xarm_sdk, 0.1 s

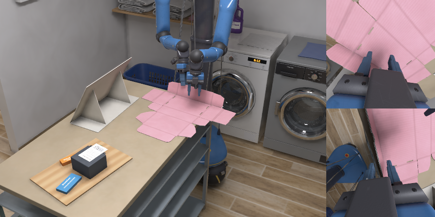R 370 52 83, 29 20 -93, 95 -20 25, 34. L 509 159 107, 5 -1 -100, 34 -94 3, 46. Base. Camera 2319 762 1169, -78 -34 -52, -40 92 -1
right.set_servo_cartesian([370.3, 52.0, 82.7, 164.9, -14.5, 81.8])
right.set_gripper_position(308)
left.set_servo_cartesian([508.9, 159.1, 107.5, 178.5, -2.6, 20.1])
left.set_gripper_position(418)
base.move(0.0, 0.0, 0.0)

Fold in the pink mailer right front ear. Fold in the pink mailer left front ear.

right.set_servo_cartesian([363.9, 44.2, 110.4, 166.9, -16.8, 66.8])
right.set_gripper_position(416)
left.set_servo_cartesian([494.6, 176.0, 114.1, 177.0, -4.6, 24.7])
